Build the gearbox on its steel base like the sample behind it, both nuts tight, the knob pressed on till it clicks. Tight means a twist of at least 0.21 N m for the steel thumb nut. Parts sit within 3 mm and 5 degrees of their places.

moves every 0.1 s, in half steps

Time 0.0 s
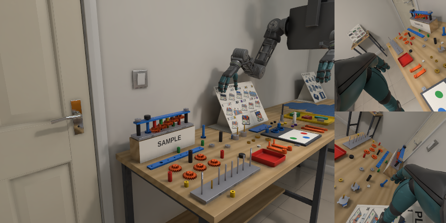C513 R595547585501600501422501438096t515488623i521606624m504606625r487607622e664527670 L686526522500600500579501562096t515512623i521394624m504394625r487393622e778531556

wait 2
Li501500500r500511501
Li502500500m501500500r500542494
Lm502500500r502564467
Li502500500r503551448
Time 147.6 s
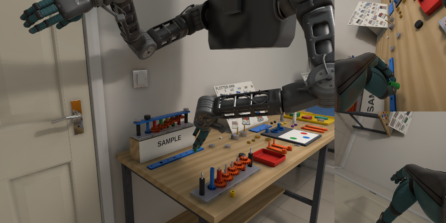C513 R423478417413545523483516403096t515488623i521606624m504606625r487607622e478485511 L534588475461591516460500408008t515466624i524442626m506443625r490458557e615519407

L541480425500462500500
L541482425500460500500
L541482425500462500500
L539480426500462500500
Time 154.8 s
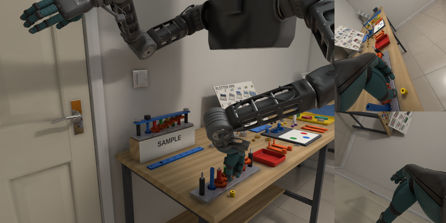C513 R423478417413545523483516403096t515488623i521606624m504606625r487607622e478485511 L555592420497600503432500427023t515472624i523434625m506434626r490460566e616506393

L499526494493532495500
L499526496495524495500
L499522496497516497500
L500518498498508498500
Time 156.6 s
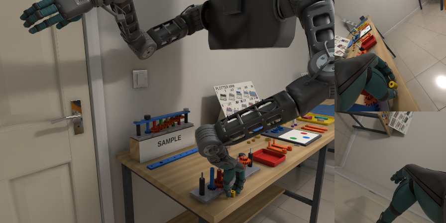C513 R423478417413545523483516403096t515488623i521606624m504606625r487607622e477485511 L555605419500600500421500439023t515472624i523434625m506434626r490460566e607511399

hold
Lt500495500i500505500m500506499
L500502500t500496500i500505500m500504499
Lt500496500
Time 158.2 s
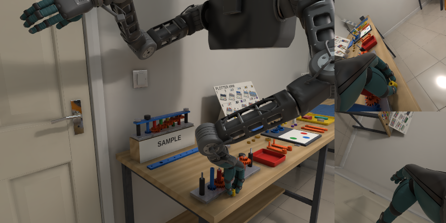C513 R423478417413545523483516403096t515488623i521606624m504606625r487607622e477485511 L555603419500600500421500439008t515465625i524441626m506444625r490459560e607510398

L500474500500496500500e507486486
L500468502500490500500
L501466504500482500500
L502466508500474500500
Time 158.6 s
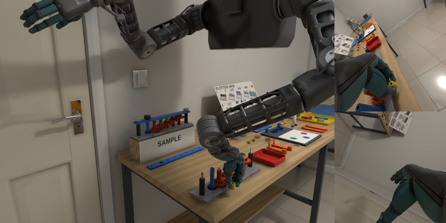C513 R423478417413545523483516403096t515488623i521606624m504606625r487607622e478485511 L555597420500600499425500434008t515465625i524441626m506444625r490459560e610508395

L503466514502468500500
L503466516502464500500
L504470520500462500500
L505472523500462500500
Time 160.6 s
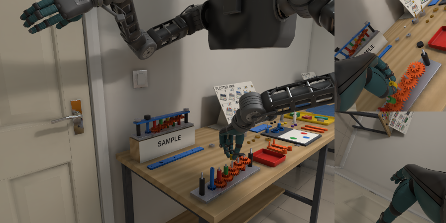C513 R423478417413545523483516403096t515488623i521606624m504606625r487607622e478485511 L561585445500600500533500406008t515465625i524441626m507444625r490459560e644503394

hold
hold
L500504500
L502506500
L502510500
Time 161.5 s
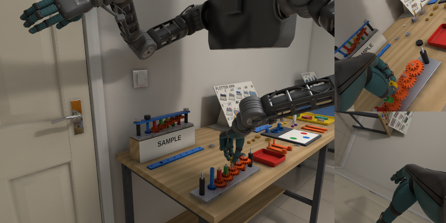C513 R423478417413545523483516403096t515488623i521606624m504606625r487607622e478485511 L561588445500600500533500406008t515465625i524441626m507444625r490459560e643504395

hold
hold
hold
L500516500
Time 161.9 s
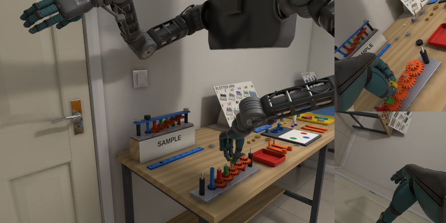C513 R423478417413545523483516403096t515488623i521606624m504606625r487607622e478485511 L561588445500600500533500406008t515465625i524441626m507444625r490459560e643504395

L500528500
L500526500
L500516500
hold
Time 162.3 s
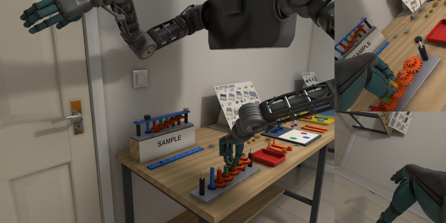C513 R423478417413545523483516403096t515488623i521606624m504606625r487607622e478485511 L561593445500600500533500406008t515465625i524441626m507444625r490459560e642506396

L500502500
hold
Li499502499
Lt500497499
Lt500499500i500501500m500501500
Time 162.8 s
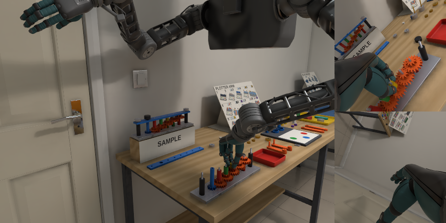C513 R423478417413545523483516403096t515488623i521606624m504606625r487607622e478485511 L561593445500600500533500406008t515465625i523441625m507444625r490459560e642506397

Lt500501500i500499500m500499500
Lt500503500i500497500m500496500
Lt500505500i500495500m500495500
hold
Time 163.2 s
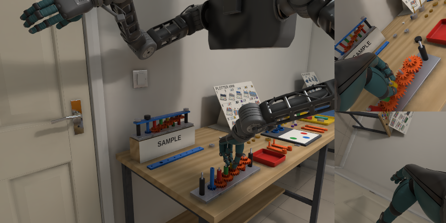C513 R423478417413545523483516403096t515488623i521606624m504606625r487607622e478485511 L561593445500600500533500406014t515468625i524438626m507441625r490459560e642506397

Lt500502500i500498500m500496500r500501502
Lr500501504
Lt500499500i500501500r500501505
L500498500
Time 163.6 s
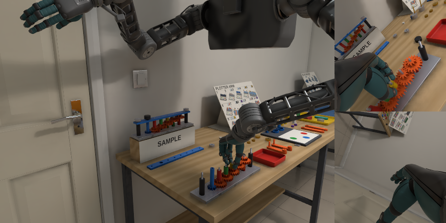C513 R423478417413545523483516403096t515488623i521606624m504606625r487607622e478485511 L561593445500600500533500406019t515470625i524436626m507437625r490460564e642506397

L500494500
L500482500r500500501
L500468500t500502500i500498500m500497500
L501452506
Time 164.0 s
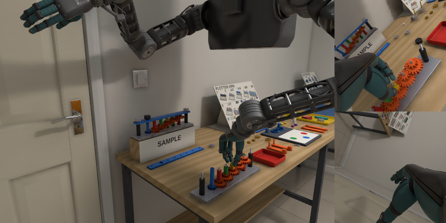C513 R423478417413545523483516403096t515488623i521606624m504606625r487607622e478485511 L561589445500600500533500406019t515470625i524436626m507436625r490460566e643504396

L502444520
L508454554
L511474584
L515498605
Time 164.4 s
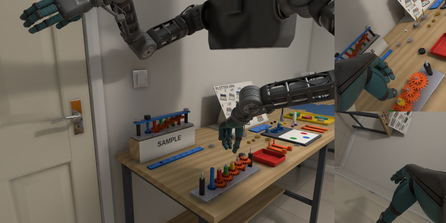C513 R423478417413545523483516403096t515488623i521606624m504606625r487607622e478485511 L562580454500600499533500406023t515472625i524435626m507434625r490460566e644504396

L516514607
L516520609
L516520607
L516520607
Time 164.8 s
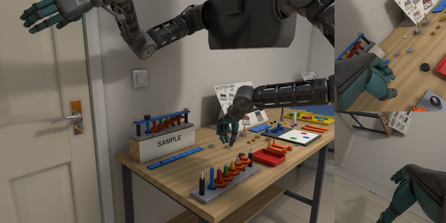C513 R423478417413545523483516403096t515488623i521606624m504606625r487607622e478485511 L565584477500600500534500406023t515472625i524435626m507434625r490460566e642514405

L518522607
L518522609
L516520609
L516520607
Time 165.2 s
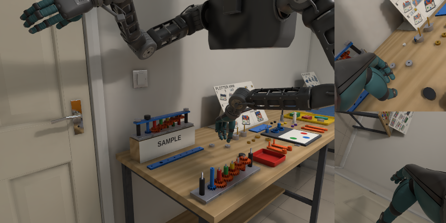C513 R423478417413545523483516403096t515488623i521606624m504606625r487607622e478485511 L569588499500600499534499406023t515472625i524435626m507434625r490460566e641523418

L516520607
L516520607
L518520607
L518520607
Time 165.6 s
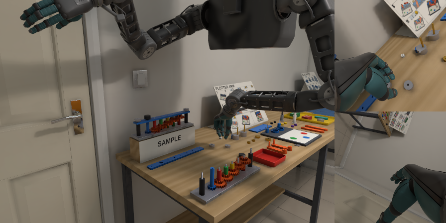C513 R423478417413545523483516403096t515488623i521606624m504606625r487607622e478485511 L572593521500600499534499406023t515472625i524435626m507434625r490460566e639530435

L517520605502500500500
L515520605
L514520599
L513518585
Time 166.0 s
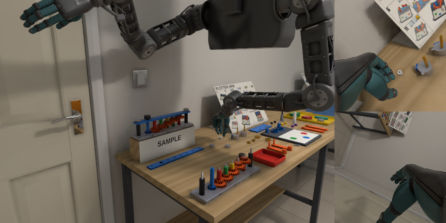C513 R423478417413545523483516403096t515488623i521606624m504606625r487607622e478485511 L575597543500600500534500406023t515472625i524435626m507434625r490460566e637533452

L511518567
L508520543
L505520523
L502514508
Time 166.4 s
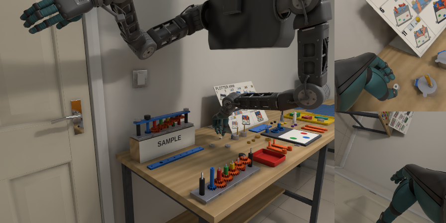C513 R423478417413545523483516403096t515488623i521606624m504606625r487607622e478485511 L577602553500600500534500406023t515472625i524435626m507434625r490460566e636533461

hold
hold
hold
L498508500
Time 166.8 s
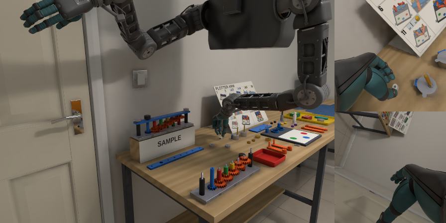C513 R423478417413545523483516403096t515488623i521606624m504606625r487607622e478485511 L577602554500600500534500406023t515472625i524435626m507434625r490460566e635534461

L496516501
L496518501
L500518498
L502514500
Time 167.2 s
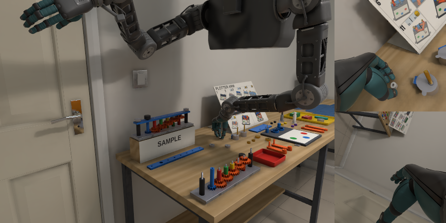C513 R423478417413545523483516403096t515488623i521606624m504606625r487607622e478485511 L576606554500600500534500406023t515472625i524435626m507434625r490460566e634534461

L500510500
hold
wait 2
Lt500493500i500506500m500505500
hold
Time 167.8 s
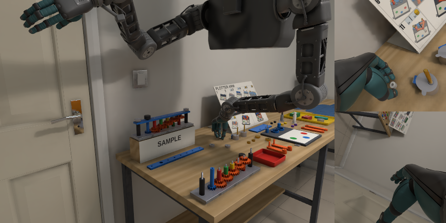C513 R423478417413545523483516403096t515488623i521606624m504606625r487607622e478485511 L576606554500600500534500406022t515472625i524436626m507435625r490460566e634534462

Lt500492499i500507499m500505500
Lm500505500
Lt500494498i500503499m500502499
Lt501491498i499504499m500502499r500500497
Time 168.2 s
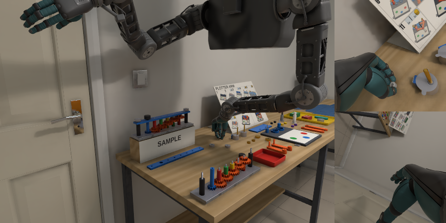C513 R423478417413545523483516403096t515488623i521606624m504606625r487607622e478485511 L576607554500600500534500406010t515467624i524441625m507441625r490460566e634534462

Lt501492498
Lr500500497
Li499506499m500501500r500500497
hold
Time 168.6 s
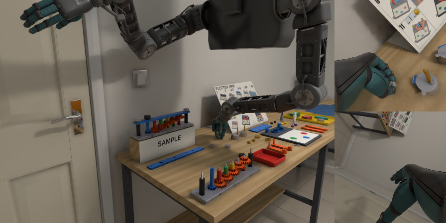C513 R423478417413545523483516403096t515488623i521606624m504606625r487607622e478485511 L576607554500600500534500406008t514464624i524441626m507442624r490460562e634534462

Li499505499r500500497
L502500500
L501496496
L500486492t503494499i499506498r500499498
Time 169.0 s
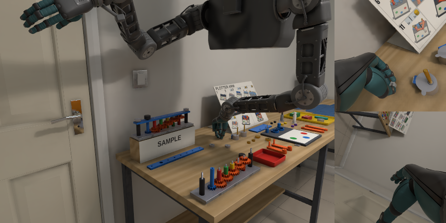C513 R423478417413545523483516403096t515488623i521606624m504606625r487607622e478485511 L576606554500600500534500406008t514464624i524441626m507442624r490460559e634534461

L497480478
L496478462
L494480438i499505498r500498499
L492480418t502496499i499504498r500499500
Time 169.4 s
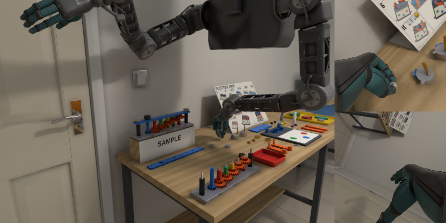C513 R423478417413545523483516403096t515488623i521606624m504606625r487607622e478485511 L575602546500600500534500406008t514464625i524442626m507442624r490459558e636534454

L491480404t502497499m500499500
L489478398r500500502
L491476395t503495498i499505498m500500499
L491476393t503494498
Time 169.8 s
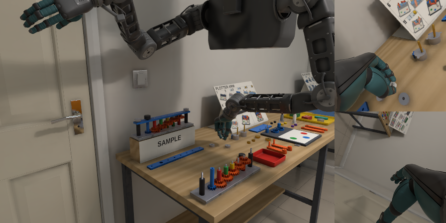C513 R423478417413545523483516403096t515488623i521606624m504606625r487607622e477485511 L574597525500600500534500406009t514465624i524442625m507442624r490458559e639531437

L490478392t503493498i499506498r500500499
L491478393m500501500
L491478393
L491478393
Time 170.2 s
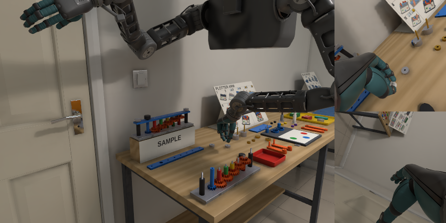C513 R423478417413544523483516403096t515488623i521606624m504606625r487607622e478485511 L572592503500600500534500406007t515465624i524442625m507443624r490458558e641524420

L491478393
L489478394
L491478393
L490478392
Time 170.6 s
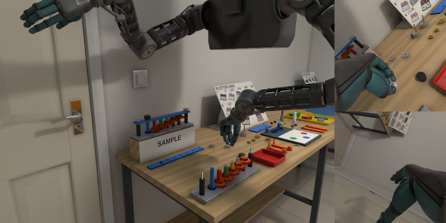C513 R423478417413544523483516403096t515488623i521606624m504606625r487607622e478485511 L570587481500600500534500406007t515465624i524442625m507443624r490458558e643513405

L491478395
L489480398498500500500
L492486408
L494494419
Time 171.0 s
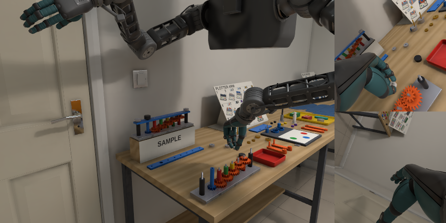C513 R423478417413545523483516403096t515488623i521606624m504606625r487607622e478485511 L568583460500600500533500406007t515465624i524442625m507443624r490458558e646502395

L495506442
L496516464
L498518484
L501510494
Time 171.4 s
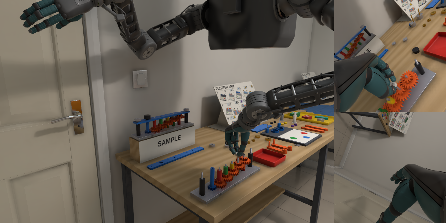C513 R423478417413545523483516403096t515488623i521606624m504606625r487607622e477485511 L568585451500600500533500406007t515465624i524442625m507443624r490458558e646500393

L502504500
hold
hold
hold
L500504500
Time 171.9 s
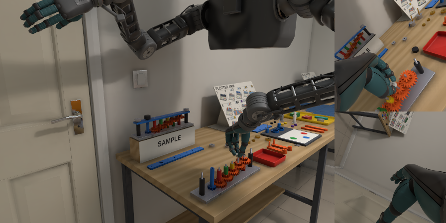C513 R423478417413545523483516403096t515488623i521606624m504606625r487607622e478485511 L568585451500600500533500406007t515465624i524442625m507443624r490458558e646500393

L502508498
L502512500
L502512500
L500512500
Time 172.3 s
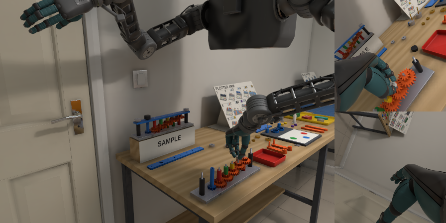C513 R423478417413545523483516403096t515488623i521606624m504606625r487607622e478485511 L568588451500600500533500406007t515465624i524442625m507443624r490458558e646501394

L500510498
hold
hold
L500500500
hold
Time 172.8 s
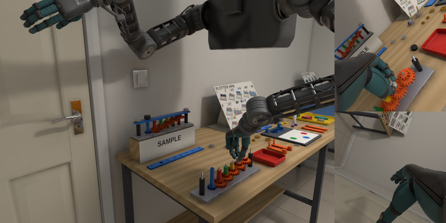C513 R423478417413545523483516403096t515488623i521606624m504606625r487607622e478485511 L568589451500600500533500406007t515465624i524442625m507443624r490458558e646501394

hold
L500506500
L500512500
L500514500
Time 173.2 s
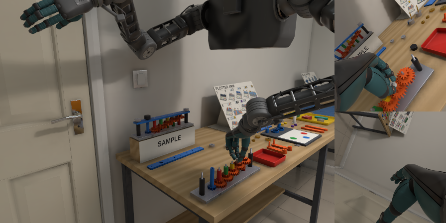C513 R423478417413545523483516403096t515488623i521606624m504606625r487607622e478485511 L568590451500600500534500406007t515465624i524442625m507443624r490458558e646502394

L500512500
hold
hold
hold
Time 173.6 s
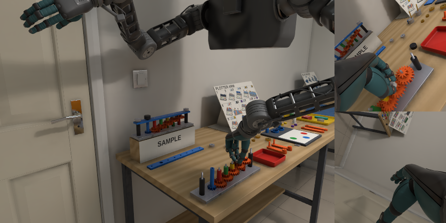C513 R423478417413545523483516403096t515488623i521606624m504606625r487607622e478485511 L568592451500600500533500406007t515465624i524442625m507443624r490458558e645502395

Lt501497499i499503499
Lt500501500i500501500
Lt500502500i500498500m500498500
Lt500503500i500496500m500496500
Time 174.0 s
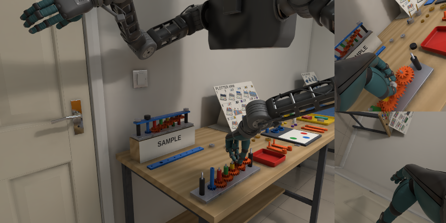C513 R423478417413545523483516403096t515488623i521606624m504606625r487607622e478485511 L568592451500600500533500406010t515467624i525440625m507442624r490458558e645502395

Lm500497500
Lt500502500
Li500499500m500498501r500501504
Lt500501500r500501505
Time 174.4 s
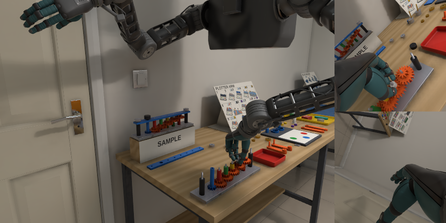C513 R423478417413545523483516403096t515488623i521606624m504606625r487607622e478485511 L568592451500600500533500406015t515469624i524437625m507439624r490459560e645502395

L500498500m500498501r500501505
Lm500498501r500501504
L500492500i499500500r500501503
L500484500
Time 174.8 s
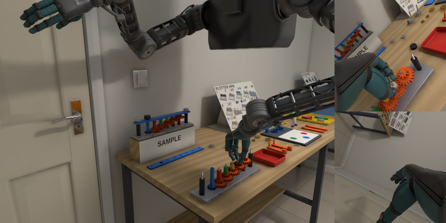C513 R423478417413545523483516403096t515488623i521606624m504606625r487607622e478485511 L568590451500600500533500406017t515469624i524437625m507437625r490460565e646502395

L500472500r500500501
L500462500
L498460500
L498464498
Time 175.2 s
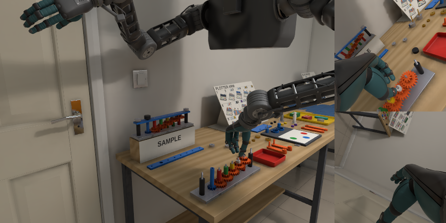C513 R423478417413545523483516403096t515488623i521606624m504606625r487607622e477485511 L568583451500600500534500406017t515469624i523437625m507437625r490460566e647499393

L500474500
hold
hold
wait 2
L500498500t500501500i500499500
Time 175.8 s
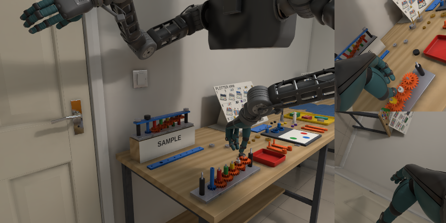C513 R423478417413545523483516403096t515488623i521606624m504606625r487607622e478485511 L568581451500600500533500406017t515469624i523437625m507437625r490460566e648498392

Lt500505501i500493501m499503498
Lt500518503i498480503m499515486
Lt500532501i496468501m499518468
Lt501536498i493467497m500515458
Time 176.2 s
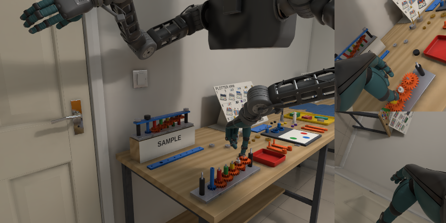C513 R423478417413545523483516403096t515488623i521606624m504606625r487607622e478485511 L568580451500600500533500406037t514486627i522417628m505451610r490460566e648498392

Lt501526496i494477495m500505466
Li496489497m501500483
Li498496499m501500493
hold
